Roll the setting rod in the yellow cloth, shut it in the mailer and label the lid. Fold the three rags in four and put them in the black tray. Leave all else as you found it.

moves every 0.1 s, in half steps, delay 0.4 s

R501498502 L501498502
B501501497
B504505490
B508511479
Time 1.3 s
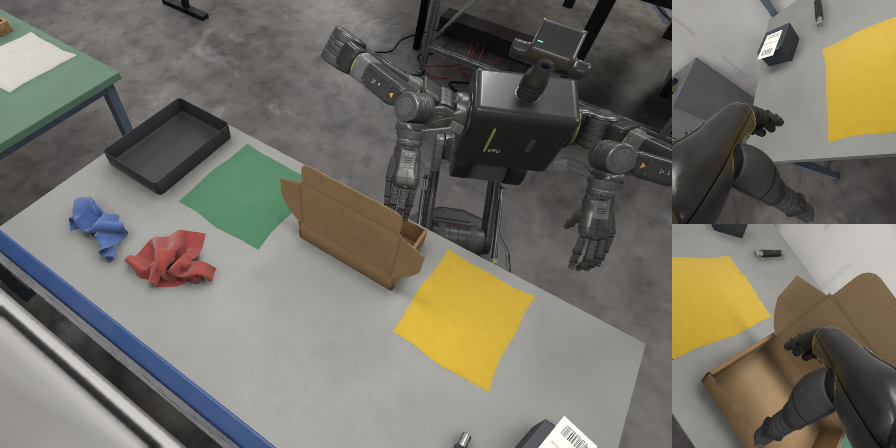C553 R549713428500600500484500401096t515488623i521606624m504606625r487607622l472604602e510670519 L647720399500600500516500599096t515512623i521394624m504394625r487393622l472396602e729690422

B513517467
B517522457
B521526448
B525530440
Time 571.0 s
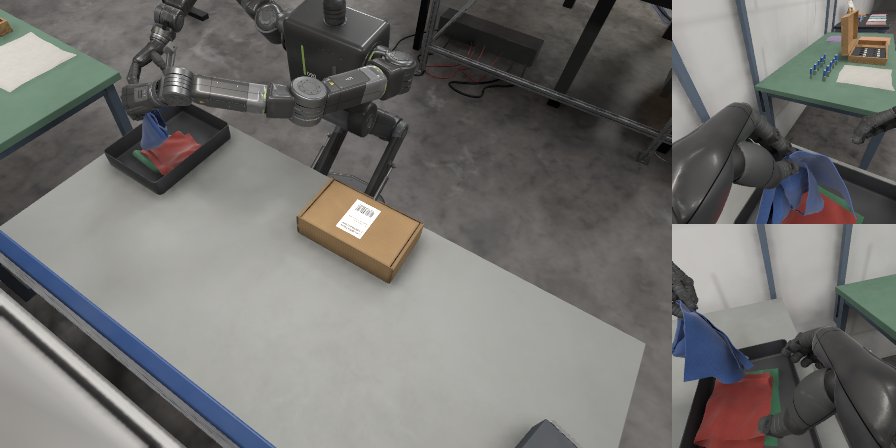C553 R367717536525571434411491456080t515499624i521594626m504594625r487594621l472596606e406673651 L375699495475581553597518519000t516464626i521448626m504449625r487453621l473451609e487681477

hold
hold
hold
hold
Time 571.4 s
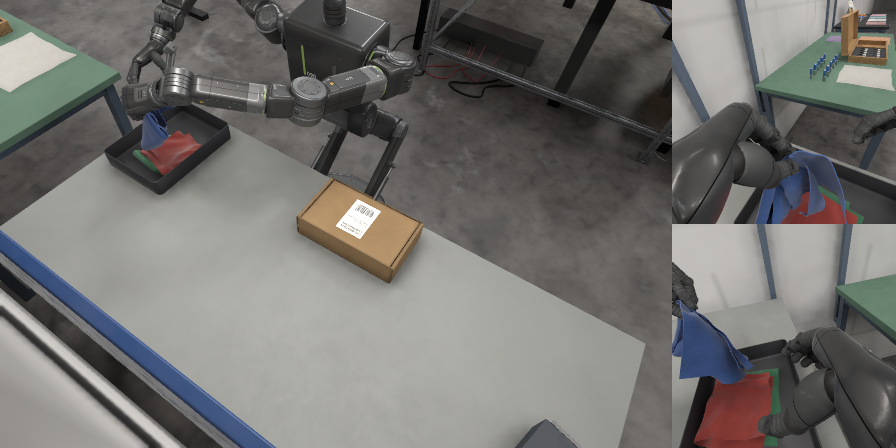C553 R367717536525571434411491456080t515499624i521594626m504594625r487594621l472596606e406674651 L375699495475581553597518519000t516464626i521448626m504449625r487453621l473451609e487681477

hold
hold
hold
hold
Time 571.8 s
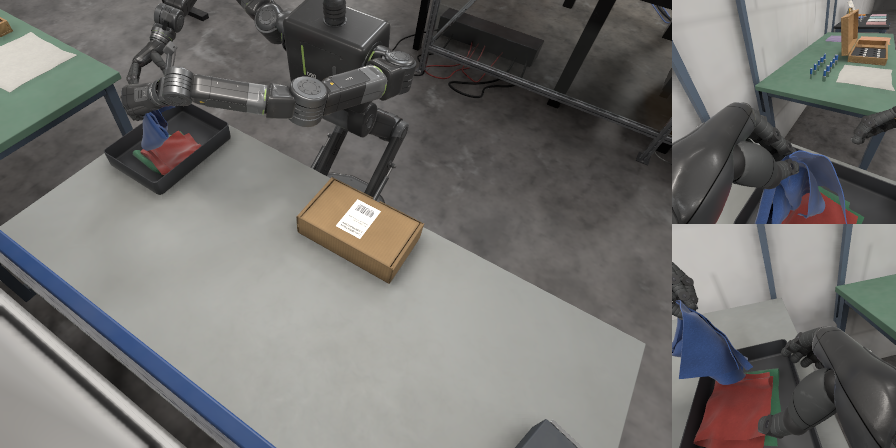C553 R367717536525571434411491456080t515499624i521594626m504594625r487594621l472596606e406674651 L375699495475581553597518519000t516464626i521448626m504449625r487453621l473451609e487681477

hold
hold
hold
hold
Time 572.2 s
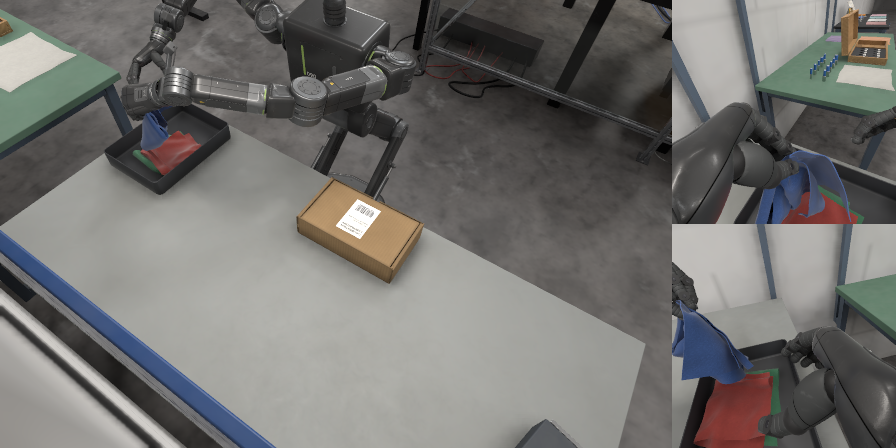C553 R367717536525571434411491456080t515499624i521594626m504594625r487594621l472596606e406674651 L375699495475581553597518519000t516464626i521448626m504449625r487453621l473451609e487681477

hold
hold
hold
hold
hold
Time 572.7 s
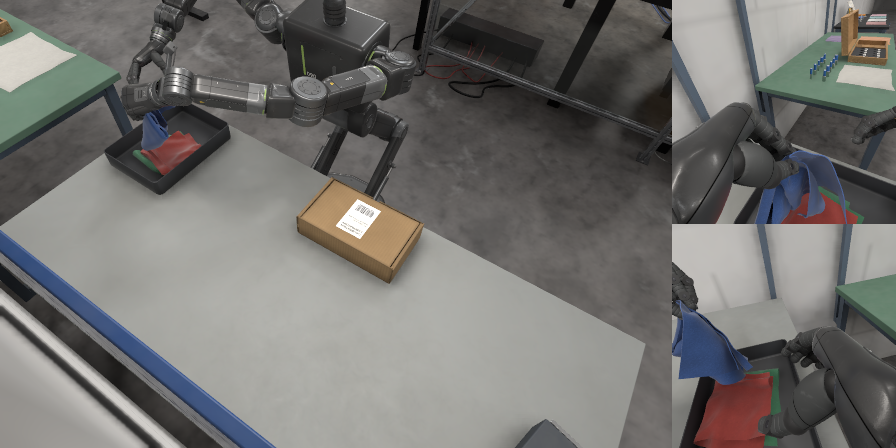C553 R367717536525571434411491456080t515499624i521594626m504594625r487594621l472596606e406674651 L375699495475581553597518519000t516464626i521448626m504449625r487453621l473451609e487681477

R503496495500502500500t500504500i500497500m500496500r500496500l500489503
R504496489500506500500t500510500i500492500m500490500r500490500l500488503
R507496481500510500500t500513500i500489500m500488500r500488500l500489502
R507494474500514500500t500511500i500489500m500489500r500489500l500494500
R507492471500514500500t500504500i500496500m500495500r500495500
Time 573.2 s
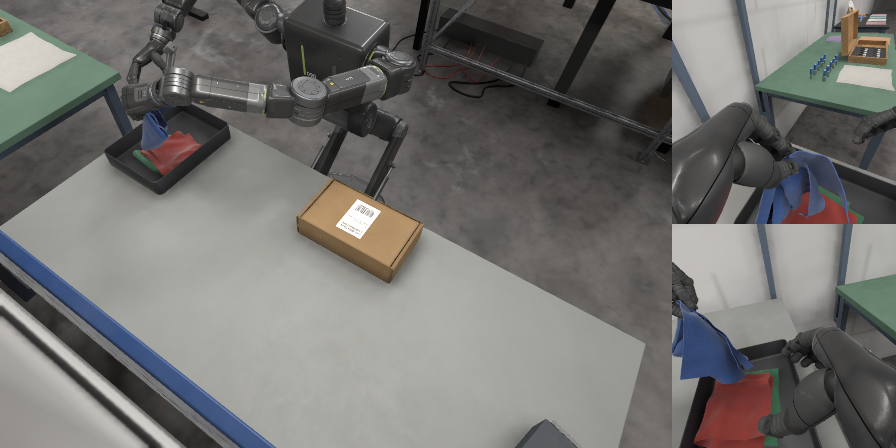C553 R367717536525571434411491456080t515499624i521594626m504594625r487594621l472596606e406674651 L375699495475581553597518519000t516464626i521448626m504449625r487453621l473451609e487681477

R505492472500514500500t500503500i500496500m500497500r500497500l500499500
R504492473500514500500t500504500
R507492474500514500500t500501500
R505492478498512501500t500504500i500498500m500498500
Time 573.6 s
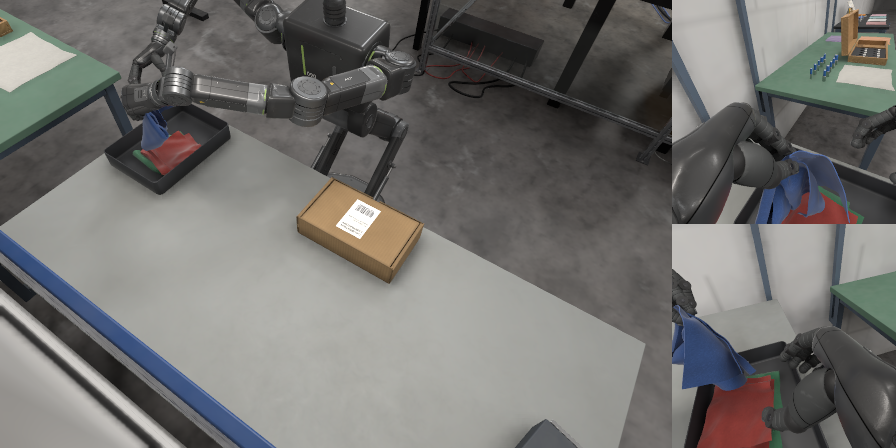C553 R368716533521571432408491462057t515511624i521583626m504582625r487583621l472583609e403676649 L375699495475581553597518519000t516464626i521448626m504449625r487453621l473451609e487681477

R504494483498510501500t500499500i500499500m501500500
hold
Rm500501500
hold
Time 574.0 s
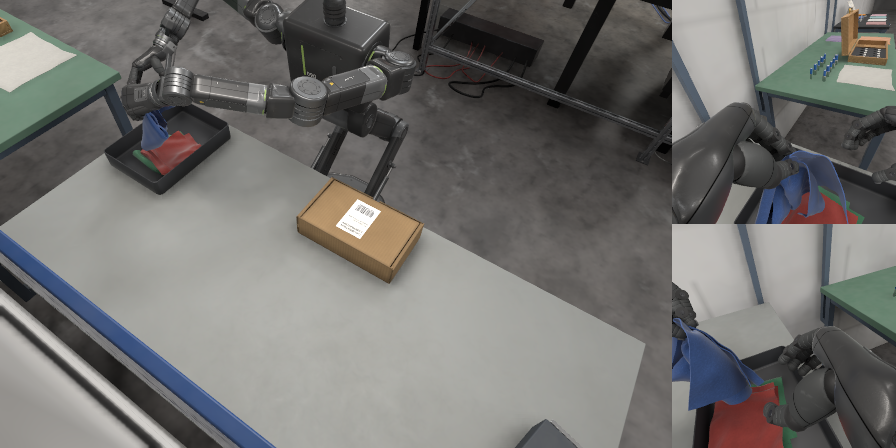C553 R368715527515571431405492471050t515515624i521580626m504580625r487580621l472582609e397682645 L375699495475581553597518519000t516464626i521448626m504449625r487453621l473451609e487681477

hold
hold
R505498491t500503500i500497500m500497500r500497500l500497500
R507500481t500505500i500495500m500495500r500495500l500495500
R510506471i500494500l500495500
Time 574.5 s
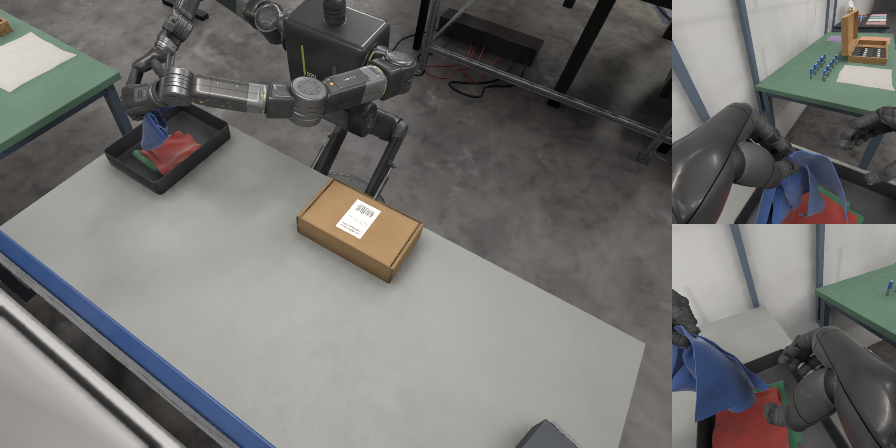C553 R368715525511570430403491476050t515514624i521579626m504580625r487580622l472582609e395684643 L375699495475581553597518519000t516464626i521448626m504449625r487453621l473451609e487681477

R510510465t500505500m500495500r500495500l500496500
R510514463t500502500m500499500
R510514463t501509499i500495499m500498500
R510518465t500501500i500499500m500499500
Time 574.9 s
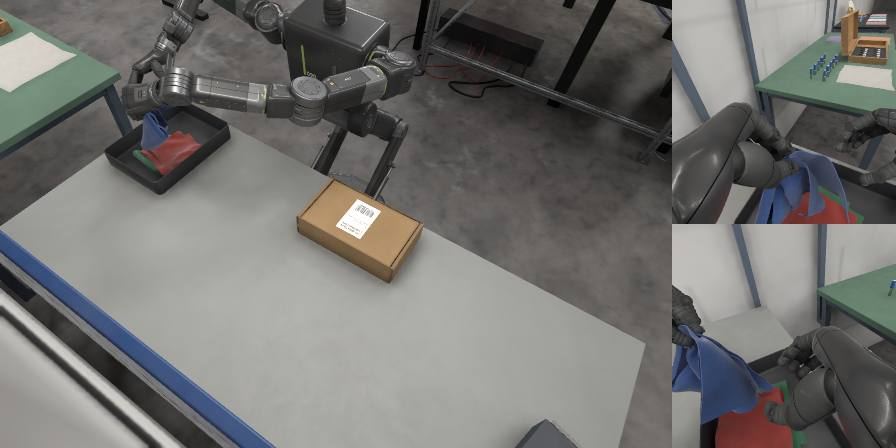C553 R369715522511570430403491476044t515517624i521576626m504576625r487577622l472578609e393685641 L375699495475581553597518519000t516464626i521448626m504449625r487453621l473451609e487681477

R510520468t500505499i500497499m500498500
R508518475t499497500i500502500m500499500
R506514482
R505506491
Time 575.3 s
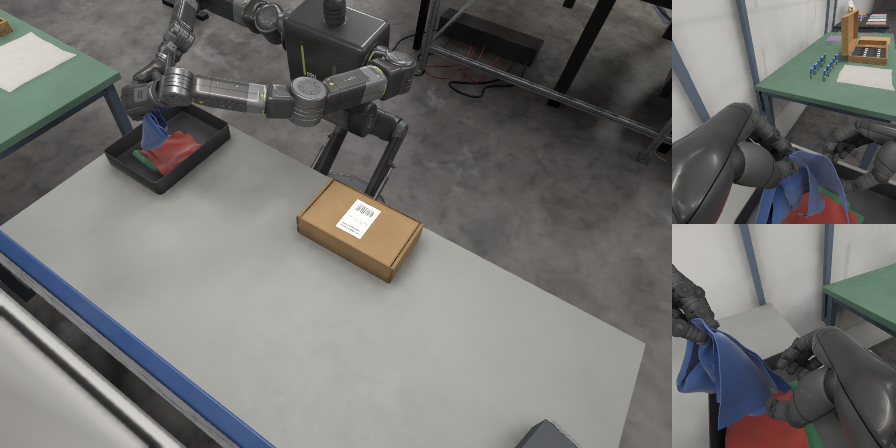C553 R370719514511570430403491476034t515523624i521571625m504573625r487573622l472575609e387692634 L374699495475581553597518519000t516464626i521448626m504449625r487453621l473451609e487681477

hold
hold
hold
hold
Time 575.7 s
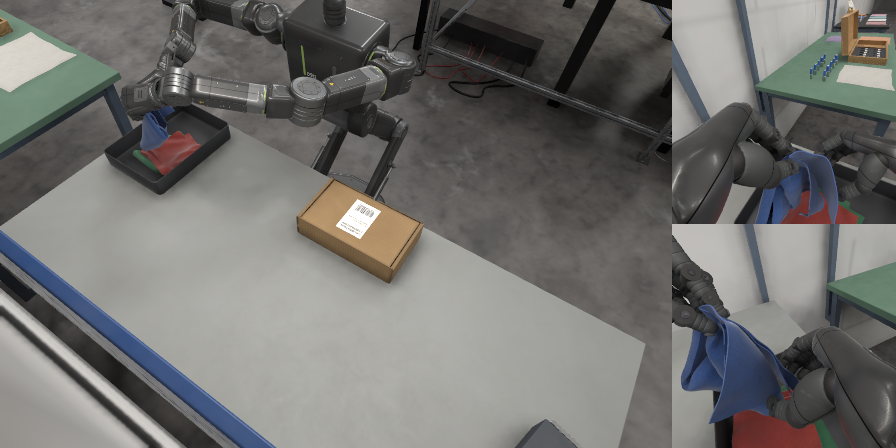C553 R371723510511570430403491476035t515522624i521572625m504572625r487573622l472575609e384697628 L374699495475581553597518519000t516464626i521448626m504449625r487453621l473451609e487681477

hold
R501496502
hold
hold
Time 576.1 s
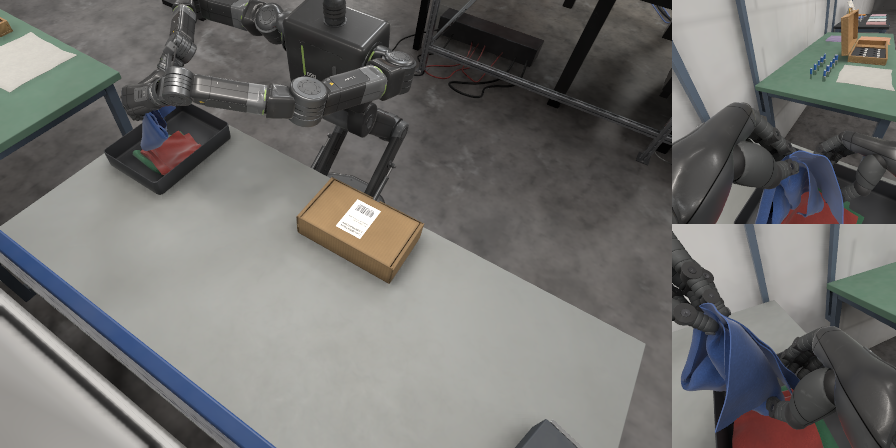C553 R371723509511570430403491476036t515521624i521572625m504572625r487573622l472575609e384697628 L375699495475581553597518519000t516464626i521448626m504449625r487453621l473451609e487681477

hold
hold
hold
R503498500
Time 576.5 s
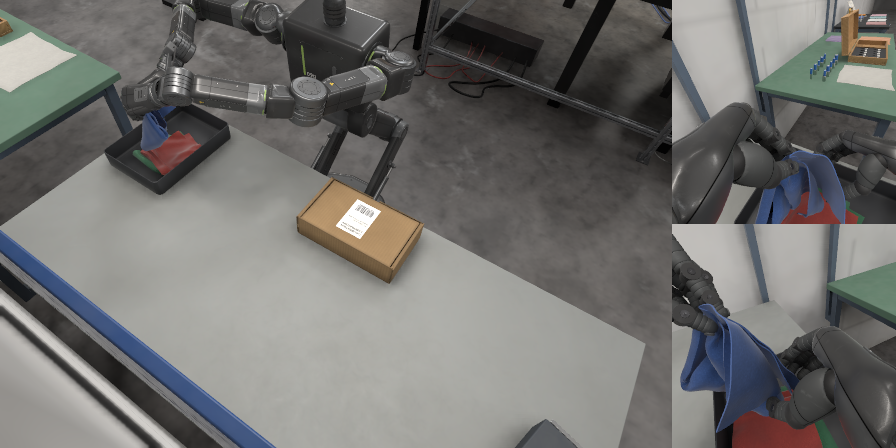C553 R371723510511570430403491476036t515521624i521572625m504572625r487573622l472575609e384697628 L375699495475581553597518519000t516464626i521448626m504449625r487453621l473451609e487681477

hold
Rt500504500i500496500m500496500r500496500l500495500
R501496502m500495500r500495500
R500494503i500496500r500495500l500495500
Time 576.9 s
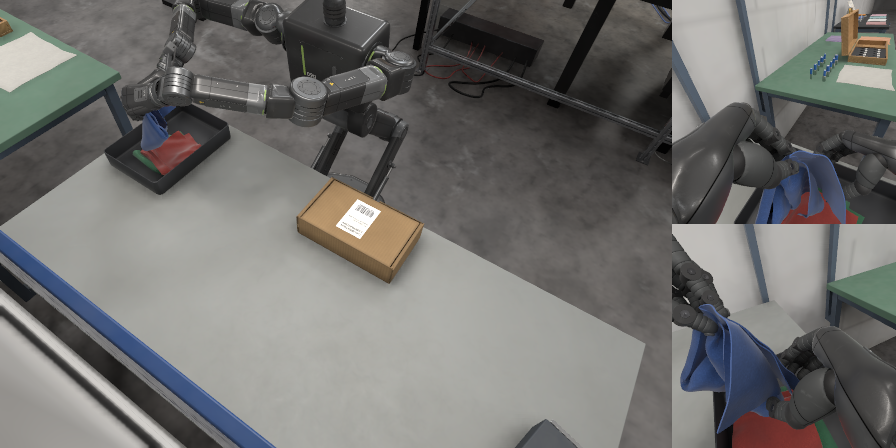C553 R371723510511570430403491476036t515521624i521572625m504572625r487573622l472575609e384697628 L375699495475581553597518519000t516464626i521448626m504449625r487453621l473451609e487681477

R500494506t500503500i500496500m500495500r500495500l500495500
R501494504t500503500i500496500m500495500r500495500l500495500
Ri500496500m500495500r500495500l500495500
Rt500503500i500496500m500495500r500495500l501495500
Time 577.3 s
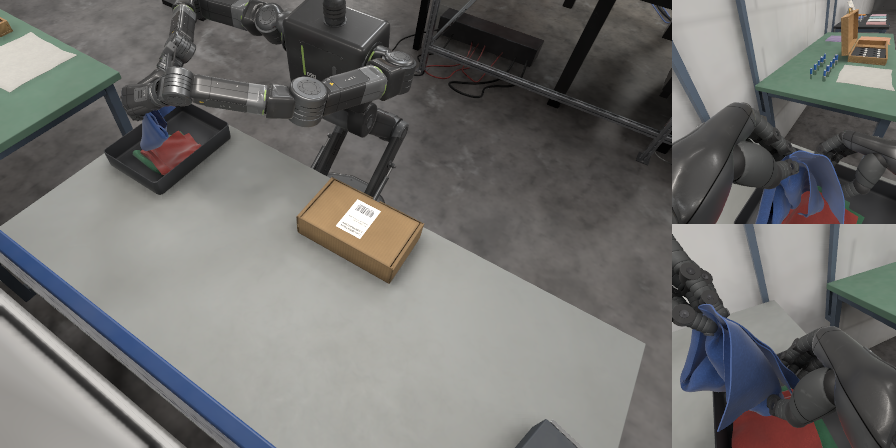C553 R371723510511570430403491476029t515524624i521569625m504568625r487569622l472571609e384697628 L375699495475581553597518519000t516464626i521448626m504449625r487453621l473451609e487681477

Rt500503500i500496500m500495500r500495500l501495500
Rt500503500i500496500m500495500r500495500l500495500
Rt500504500i500495500m500495500r500495500l500495500
Rt500504500i500495500m500495500r500495500l500495500
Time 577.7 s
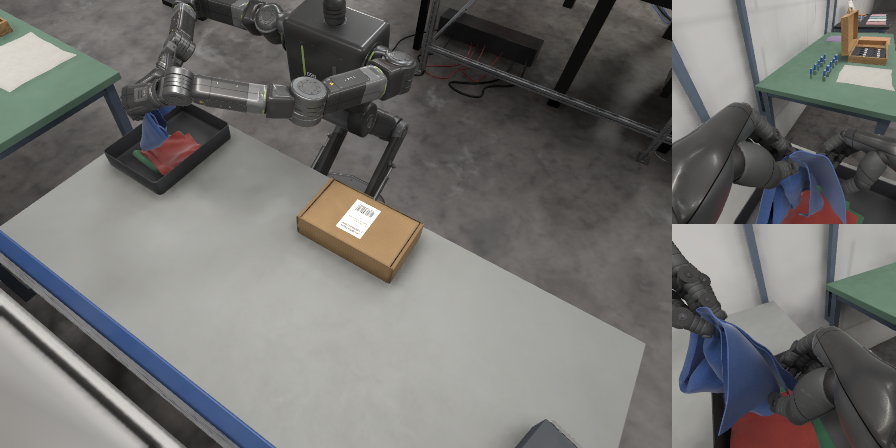C553 R370722510511570430403491476021t515527624i521564625m504563625r487563622l472566609e384696629 L375699495475581553597518519000t516464626i521448626m504449625r487453621l473451609e487681477

Rt500504500i500495500m500495500r500495500l500495500
Rt500504500i500495500m500495500r500495500l500495500
Rt500504500i500495500m500495500r500495500l500495500
Rt500504500i500495500m500495500r500494500l500495500
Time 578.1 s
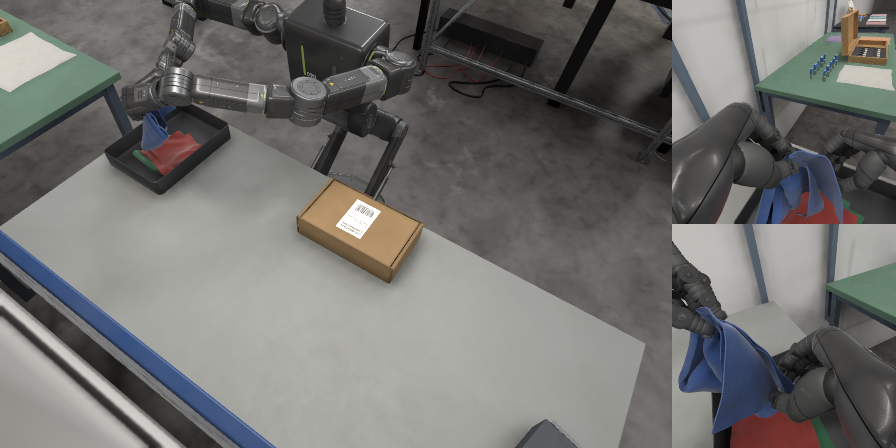C553 R370722510511570430403491476012t515531624i521559625m504557625r487557622l472559609e384696629 L375699495475581553597518519000t516464626i521448626m504449625r487453621l473451609e487681477

Rt500504501i500495500m500495500l500495500
Rt500505500i500494499
Rt500507499i500494498
Rt500508498
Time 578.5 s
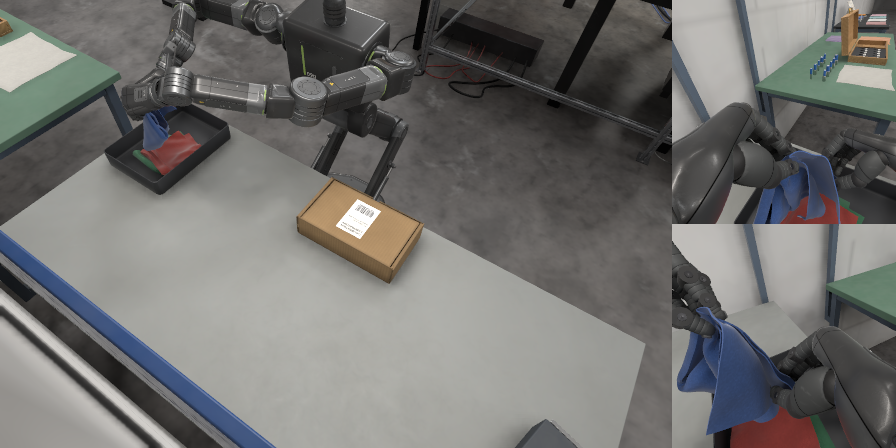C553 R370722510511570430403491476002t515535624i521553626m504551626r487551622l472553609e384696629 L375699495475581553597518519000t516464626i521448626m504449625r487453621l473451609e487681477

Rt502519493i499489496m501494496
Rt503530487i498483493m501490495
Rt504536483i497480491m501489494
hold
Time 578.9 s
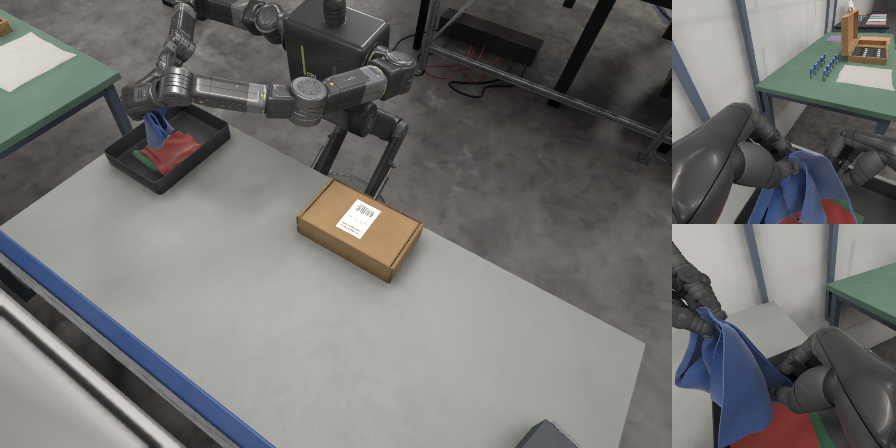C553 R370722510511570430403491476000t515536625i522551626m504549627r487547622l472549609e384696629 L375699495475581553597518519000t516464626i521448626m504449625r487453621l473451609e487681477

Ri500480491
Rt505535483
hold
hold
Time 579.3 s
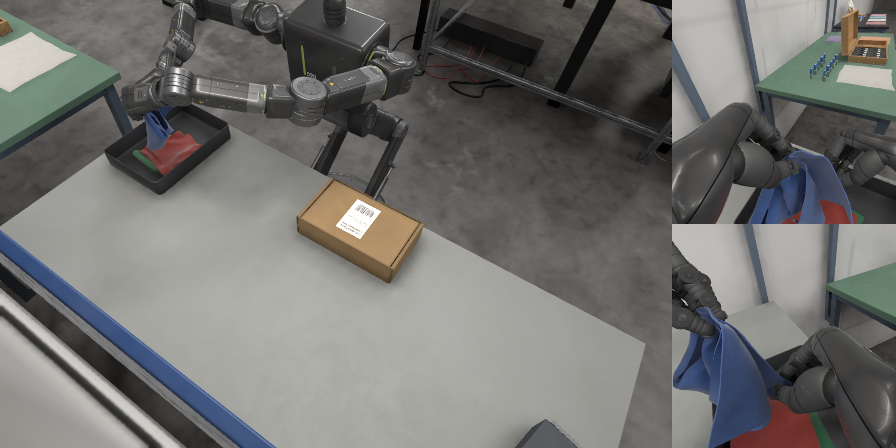C553 R370722510511570430403491476000t514537625i519551626m503548626r487547622l472549609e384696629 L375699495475581553597518519000t516464626i521448626m504449625r487453621l473451609e487681477

hold
hold
hold
hold
hold
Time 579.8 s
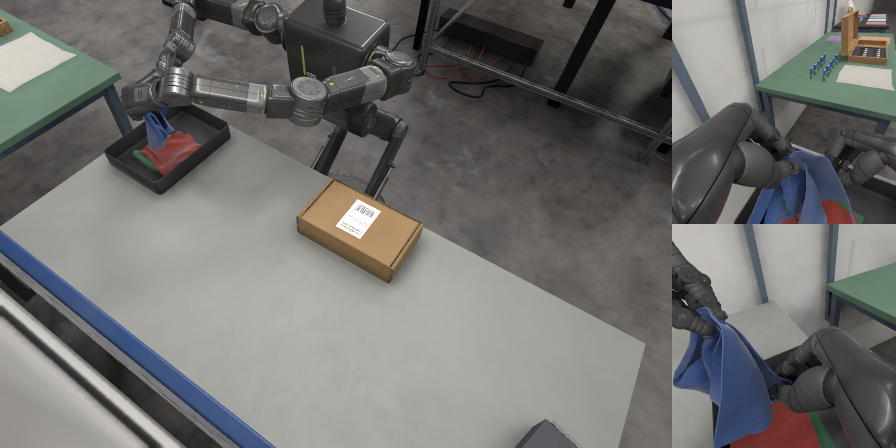C553 R370722510511570430403491476000t515538625i522550626m502548626r487547622l472549609e384696629 L375699495475581553597518519000t516464626i521448626m504449625r487453621l473451609e487681477

R501486502503496503500 L508492504503498500500
R501472504507490505500 L512486505506494500500
R502456506511486509500 L518480506507492502500
R504446507512482511500 L523476509508490504500
R505440509513478512500 L526474512511488504500
R503440510513478512500 L526476512511488504500
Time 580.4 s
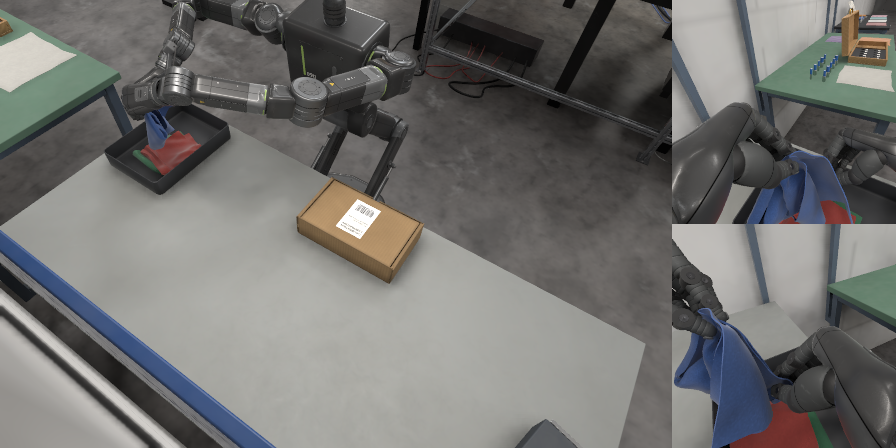C553 R370721510512571431404490474000t515538625i522550626m502548626r487547622l472549609e384696629 L375698495474580554596518520000t516464626i521448626m504449625r487453621l473451609e488681477

R502440509513478512500 L523476512511490504500
R504440507513478512500 L523474512511490504500
R504440507515478511500 L523474512510488502500
R505440509515478511500 L525474511510488502500e528462490
